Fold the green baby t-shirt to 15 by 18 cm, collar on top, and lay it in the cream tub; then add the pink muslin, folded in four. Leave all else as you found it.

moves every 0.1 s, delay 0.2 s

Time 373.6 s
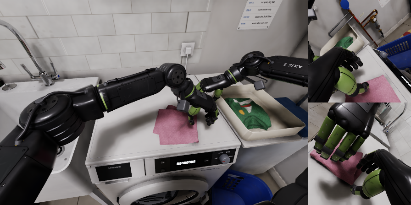C542 R553592354482598499402482502043t515518625i521576625m504576625r487576622l472578609e617535291 L544593328508600500400508501043t515482624i521425625m504424626r487424622l472422609e449551295 E482542

R503486499 L477487495500497500500e478492498
R503486500500500498500 L470488493500495501500e470491496
R504487500500500497500 L463488491499492501500e464489494
R504487500500500497500 L457488490499490501500e459491491
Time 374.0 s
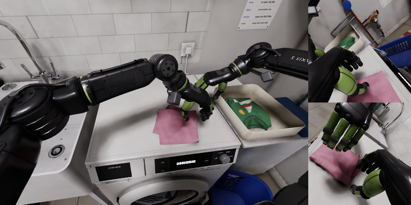C542 R555586354483598499402483502043t515518625i521576625m504576625r487576622l472578609e618534290 L536586327508600500400508498043t515482624i521425625m504424626r487424622l472422609e441546294 E482542

R504489500500500496500 L454490488499488502500
R504489501500500495500 L452490487500487503500
R504489500500500495500 L451491487499487503500
R503490500500500496500 L451492487499487502500e459487476
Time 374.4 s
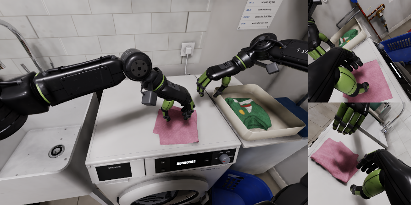C542 R557581355487599499401487502043t515518625i521576625m504576625r487576622l472578609e617532290 L518582323506600501402506483043t515482624i521425625m504424626r487424622l472422609e422542290 E482542

R503491500500500496500 L452493488499487502500e461487473
R503493500500500496500 L456493489499489502500
R503494500500500496500 L461495489499490502500
R502495500500499497500 L468496491499491502500
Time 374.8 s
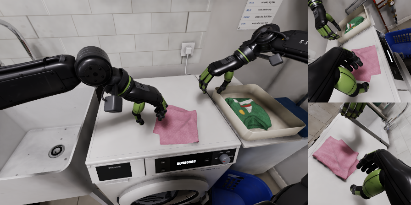C542 R559577355494600499400494502043t515518625i521576625m504576625r487576622l472578609e616528290 L497578318503600501407503463043t515482624i521425625m504424626r487424622l472422609e403536279 E482542

R501496499500499497500 L475497493499493502500
L486498496500496501500
L496499498
hold
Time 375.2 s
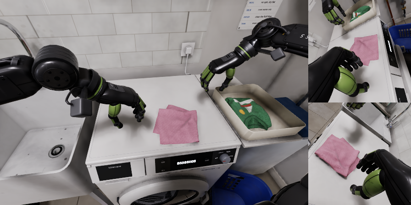C542 R561575356499600499400499501043t515518625i521576625m504576625r487576622l472578609e614526291 L482577314501600500413500451043t515482624i521425625m504424626r487424622l472422609e393534269 E482542

hold
L503500504500499500500i500499500
L506501509500497500500t500501500m500499500r500499500l500499500
L509503513500495500500
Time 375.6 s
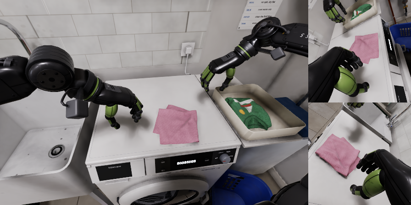C542 R561575356500600499400500501043t515518625i521576625m504576625r487576622l472578609e614526291 L481577314500600500413500450043t515482624i521425625m504424626r487424622l472422609e392534269 E482542

L511504515500495500500i500499500l500499500e514494511
L513504516500494500500e517494513
L514504517500494500500t500501500i500499500m500499500r500499500l500499500
L514505519501494500500
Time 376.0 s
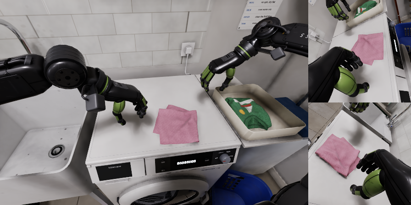C542 R561575356500600499400500501043t515518625i521576625m504576625r487576622l472578609e614526291 L485578320500600500417500445044t515483624i521424625m504423626r487423622l472421609e397533273 E482542

L514506520501493500500t500501500i500499500r500499500l500499500
L515506521500493500500
L516507521500493500500t500501500m500499500r500499500l500499500
L515507520501494499500
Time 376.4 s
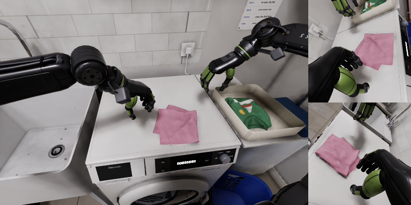C542 R561575356500600499400500501043t515518625i521576625m504576625r487576622l472578609e614526291 L492581329500600500423500437046t515484624i521423625m504422626r487422622l472420609e405533279 E482542

L514507519501494499500t500501500i500499500r500499500l500499500
L512507517501494500500
L511507516501495500500e520500509
L511507516500496500500
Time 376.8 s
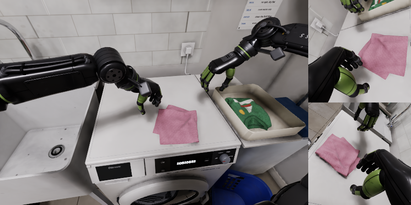C542 R561575356500600499400500501043t515518625i521576625m504576625r487576622l472578609e614526291 L499585338500600499429500429047t515484624i521422625m504422626r487421622l472419609e414534285 E482542

L511507515500496500500t500501500i500499500m500499500r500499500l500499500
L510510515501496500500
L510511515501496500500
L510511515500496500500
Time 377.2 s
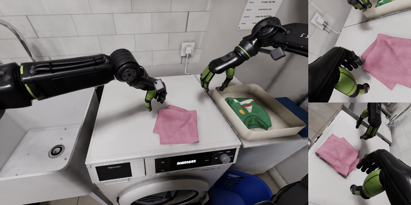C542 R561575356500600499400500501043t515518625i521576625m504576625r487576622l472578609e614526291 L504588346500600499434499425048t515485624i521421625m504421626r487421621l472419609e422535288 E482542

L510512515500496499500t500501500m500499500r500499500
L510512515501496499500e518521508
L509512514501496500500e518522507
L508512513500497500500e518518505
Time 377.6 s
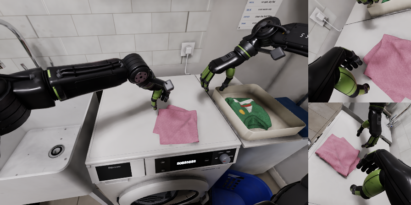C542 R561575356500600499400500501043t515518625i521576625m504576625r487576622l472578609e614525291 L509594353500600499439499421050t515485624i521421625m504420626r487420621l472418609e430539291 E482542

L507510512501497500500t501501500i500499500l500499500
L507509510501497500500e516514503
L506508508e515517503
L504507506500499500500
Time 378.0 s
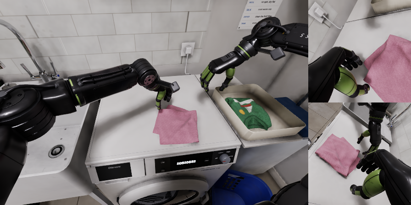C542 R561575356500600499400500501043t515518625i521576625m504576625r487576622l472578609e614525291 L513600360500600500443500418051t515486624i521420625m504420626r487419621l472418609e437547294 E482542

L502505504
L501502502501499500500
hold
hold
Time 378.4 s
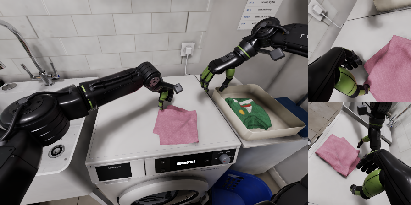C542 R561575356500600499400500501043t515518625i521576625m504576625r487576622l472578609e614526291 L515604363500600499445499417052t515487624i521420625m504420626r487419621l472417609e442552294 E482542

hold
L499502499500501500500
L499505499
L499508499500502500500
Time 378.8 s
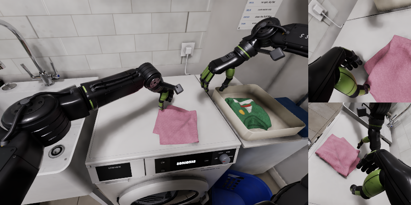C542 R561575356500600499400500501043t515518625i521576625m504576625r487576622l472578609e614526291 L515604363500600500445500416052t515487624i521420625m504420626r487419621l472417609e442552294 E482542

L499509499500502500500
L499510499500502500500
L499509499500502500500
L499508499
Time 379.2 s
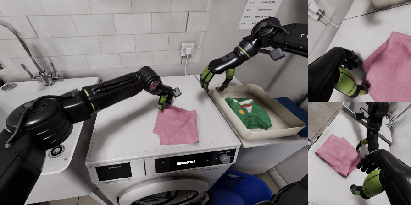C542 R561575356500600499400500501043t515518625i521576625m504576625r487576622l472578609e614526291 L515608364500600500443500418052t515487624i521420625m504420626r487419621l472417609e442555294 E482542

L499506499500501500500
L499505498
L500502498
hold
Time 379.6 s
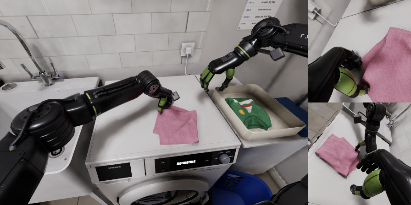C542 R561575356500600499400500501043t515518625i521576625m504576625r487576622l472578609e614526291 L515612364500600499441499419052t515487624i521420625m504420626r487419621l472417609e442558294 E482542

L499500499
hold
Lt499500500
Lt500498500i500501500m500501500r500505500l500505500
L500500499500502500500t500493500i500503500m500502500r500506500l500506500
L500500501501503500500t501488499i500506500m500504499
L500500501501503500500t501485498i499508499m500505499r500503500l500503500
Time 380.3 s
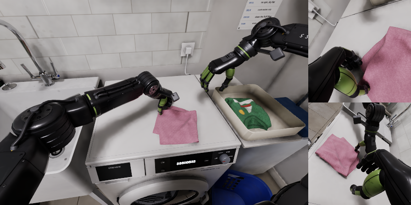C542 R561575356500600499400500501043t515518625i521576625m504576625r487576622l472578609e614526291 L515613364500600500441499419052t515487624i521420625m504420626r487420622l472418609e442558294 E482542

L500500501500504500500t501487498i499508499m500506499r500504500l501504500
L500500501500504500500t500491498i500507499m500505499r500505500l501505500
L500499501500504500500t500494499i500506500m500505500r500505500l500505500
L500499501500503500500t500498500m500504500r500505500l500505500
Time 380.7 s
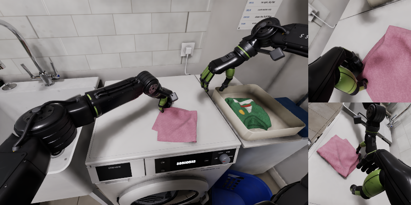C542 R561575356500600499400500501043t515518625i521576625m504576625r487576622l472578609e614526291 L515613365500600500437500422030t516472623i521428625m504426625r487427621l472425609e443559294 E482542

L501499501500503500500t500498500i500503500m500503500r500504500l500504500
L501499501500504500500i500502500m500503500r500504500l500504500
L501499501500504499500t500498500i500502500m500503500r500504500l500504500
L500499501500503500500
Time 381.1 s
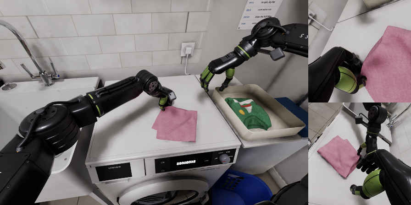C542 R561575356500600499400500501043t515518625i521576625m504576625r487576622l472578609e614526291 L515613366500600500433500426019t516467622i521434624m504431624r487433621l472431609e445560294 E482542

L500499501500503500500t500497500i500502500m500503500r500502500l500502500
L500499501501504500500t500495499i500504500m500503500r500502500l500502500
L501499501501504500500t500494499m500503500r500502500l500502500
L501499501500503500500t500494498i500504499m500503499r500503500l500503500
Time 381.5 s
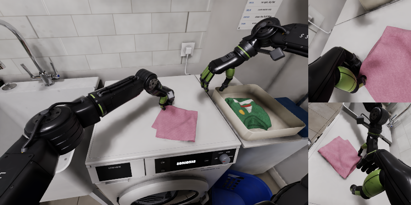C542 R561575356500600499400500501043t515518625i521576625m504576625r487576622l472578609e614526291 L516613367500600499429500429014t516465622i521437624m504434624r487437621l472435609e447561294 E482542

L501499501500503500500t500495499i500503499m500503500r500503500l500503500
L501499501500504500500i500503499
L501499500500503500500m500502500r500502500l500502500
L500499499500502500500t500498500i500502500m500502500r500502500l500502500
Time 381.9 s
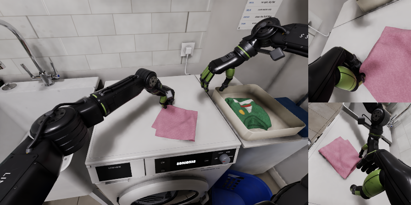C542 R561575356500600499400500501043t515518625i521576625m504576625r487576622l472578609e614526291 L517613368500600500425500433003t516458621i521442624m504438624r487440622l472438609e450561294 E482542

Lt500499500
Lt500501500i500501500r500502500l500502500
Lt499503501r500502500
Lt499503501i500500501
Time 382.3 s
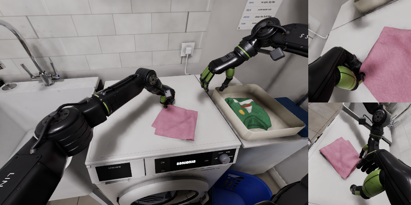C542 R561575356500600499400500501043t515518625i521576625m504576625r487576622l472578609e614526291 L517613368500600500423500436001t516457621i521443624m504440624r487442622l472441609e452562294 E482542

L499498499t499504502i500498501m500499500r500499500l500499500
L499496499t499507502i500496501m500498501r500495500l500496500
L500495498t499508502i500495501m500497501r500493500l500494500
L500494498t500509502i500494501m500495501r500492500l500493500
L500494499l500494500
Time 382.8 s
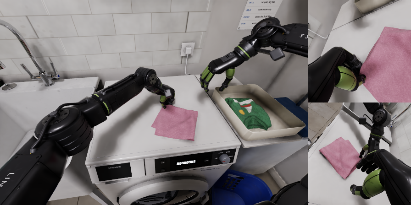C542 R561575356500600499400500501043t515518625i521576625m504576625r487576622l472578609e614526291 L517612369500600500423500436009t515464623i521440625m504439625r487441621l472439609e452561294 E482542

L501494500t500506500i500495500m500495500r500495500l500494500
L502494500i500496500m500496500r500496500
L503493501t500504500i500496500m500496500l501496500
L503492501t500504500i500496500m500496500r500496500l501496500
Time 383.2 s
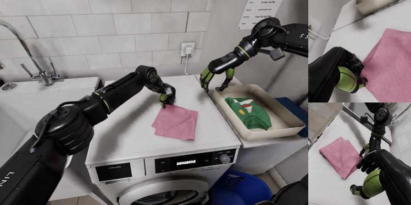C542 R561575356500600499400500501043t515518625i521576625m504576625r487576622l472578609e614526291 L518610369500600500423500436023t515472625i521434625m504434625r487433622l472431610e453560294 E482542

L501491500t500505500i500495500m500496500r500495500l500495500
L498488498m500497500
L496484496t500504500i500497500m500497500r500497500l500497500
L493480494r500498500
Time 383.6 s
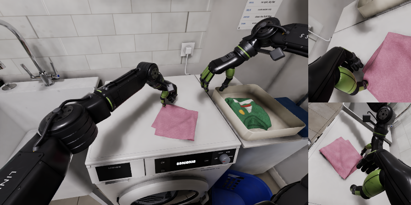C542 R561575356500600499400500501043t515518625i521576625m504576625r487576622l472578609e614526291 L519607370500600500423500436034t515477624i521428625m504429625r487428622l472426610e455559294 E482542

R498500498501501500500i500499500m500499500 L491478493t500504500i500497500m500496500r500497500l500497500e485486501
R497502497 L489476491m500497500e482486500
R497503496500501501500 L487476490t500503500i500496500m500496500r500497500l500496500e481489499
R496503496500502501500e503504499 L487478490m500498500e482489499
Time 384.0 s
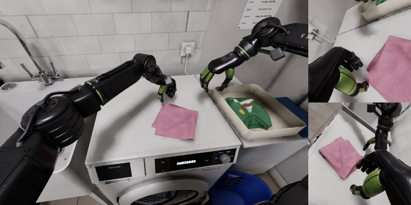C542 R560575355500600499400500502043t515518625i521575625m504576625r487576622l472578609e614525290 L516598368500600500423500436041t515481624i521425625m504425626r487425622l472423610e450553295 E482542

R495506495500502500500 L486483489500500500500t501503500i500497500m500497500r500497500l500497500
R495507494500503501500 L485485487e480489498
R494506493500503501500t500501500r500499500l500499500 L484485486t500503500i500497500m500497500r500497500l500497500e478485496
R494508493500503501500 L482487483e476486495
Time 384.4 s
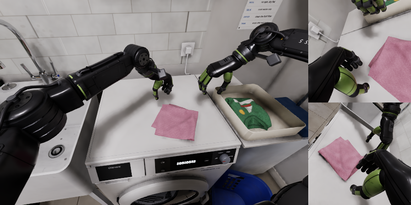C542 R559578354499600499400499505042t515518625i521575625m504575625r487576622l472578609e615527289 L510590364500600500423500436048t515484624i521422625m504421626r487421622l472419610e440549294 E482542

R493509492500503501500 L480488480500499500500t500503500i500497500m500497500r500497500l500497500
R492509492501504501500 L478488478m500498500
R492509492501504501500 L476489475499499500500t500503500i500497500m500498500r500497500l500498500
R493510492500504501500 L474488473499499500500i500498500
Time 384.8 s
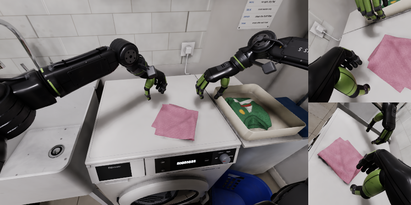C542 R556582351497600499401497510042t515519625i521575625m504575625r487575622l472577609e618530288 L502585356500600501424500435054t515487624i521418625m504418626r487418622l472415610e428543292 E482542

R492511492500503501500 L474489472500499500500t500503500i500497500m500497500r500497500l500498500
R492511492500503501500 L473489471500499500500
R492510492500504501500t500501500i500499500m500499500r500499500l500499500 L472490470t500503500i500497500m500497500r500497500l500497499e469492481
R492511491501504501500 L471490469499499500500
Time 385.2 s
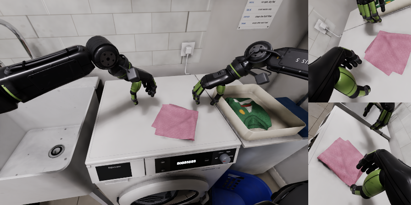C542 R553587349495600500401495515042t515519625i521575625m504575625r487575622l472577609e620533286 L491580345500600501425500434060t515490624i521415626m504416626r487415622l472413610e413541286 E482542

R491511491501504501500 L472491469499498500500t500503500i500498500m500497500r500497500l500497499
R492511492500504501500 L472491469
R492509493500504501500 L473492469500499500500t500503500i500497500m500497500r500497500l501501500
R493509492500504501500 L474493470500499500500i500498500l501501500
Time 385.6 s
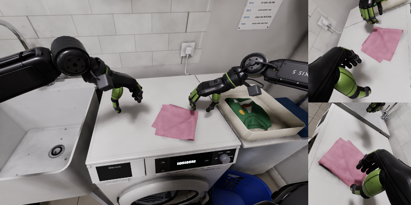C542 R549593346494600501403494521040t515519625i521574625m504574625r488575622l472576609e622536284 L479577332500600500426500432065t515493624i521413626m504413626r487412622l472410609e399539276 E482542

R493509492501504501500e504511496 L475493472499498500500t500503500i500497500m500497500r500497500l501499500
R494509493501503501500e503510498 L476494474m500498500e481497474
R494508494500503501500e501505499 L478495475500499501500t500503500i500497500m500497500r500497500l500497499
R494507494500503501500 L481495477l499497499
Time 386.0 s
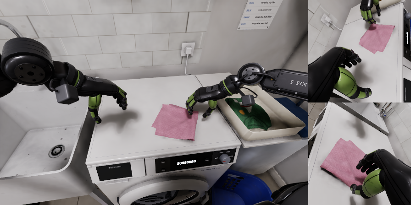C542 R547598343492600502404492527040t515519625i521574625m504574625r488575622l472576609e623539283 L468574319501600500428500431071t515496625i521410626m504409626r487409622l473409608e387538264 E482542

R494506494t500501500i500499500m500499500r500499500 L483496480t500503500i500497500m500497500r501497500l499496498
R495505495500502500500 L485497483499499500500
R497504496500502500500 L488499486r500499500
R498501498 L493499492
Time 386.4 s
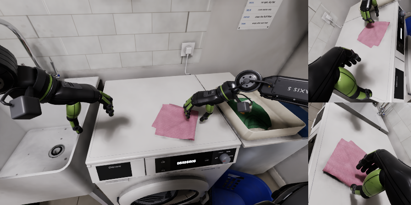C542 R544601341491600502405491530039t515520625i521574625m504574625r488574622l472576609e624541283 L459572310500600500429500430078t515499625i521407626m504406626r488406622l472406608e380538254 E482542

L497499497500500500500
hold
hold
hold
L500499499
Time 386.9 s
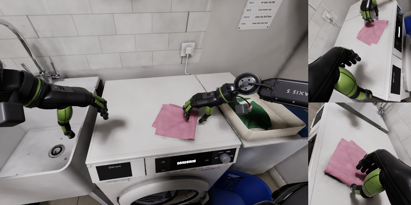C542 R544602340491600502406491532038t515520625i521573625m504573625r488574622l472576609e624541283 L457572308500600500429500429079t515500624i521406626m504406626r487405622l473408608e378539250 E482542

hold
L500499499
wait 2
R500502499
R500504499i500501500r500501500
R500506499
R500507499t500499500m500501500
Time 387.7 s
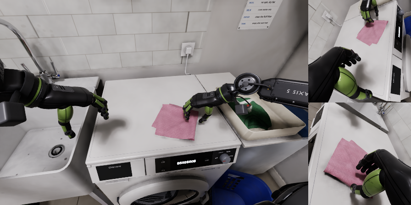C542 R544602341491600502406491532038t515520625i521573625m504573625r488574622l472576609e624541283 L457572308500600500429500429079t515500624i521406626m504406626r487405622l473408608e378539250 E482542

R500509498
R500509499
R500508499
R500507499l500501500
